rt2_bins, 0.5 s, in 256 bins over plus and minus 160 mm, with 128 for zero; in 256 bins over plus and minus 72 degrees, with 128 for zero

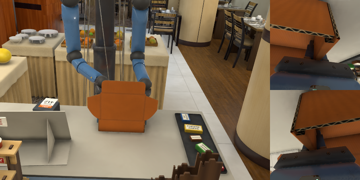R 463 -41 805, 44 -5 -90, 11 99 0, 15. L 491 207 804, 42 -5 -91, 11 99 0, 14. Base. Camera 1761 -70 1643, -89 15 -44, 14 99 6

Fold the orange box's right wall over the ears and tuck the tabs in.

0 127 128 128 128 130 128 229 130 130 132 128 128 128 230 128 128 128
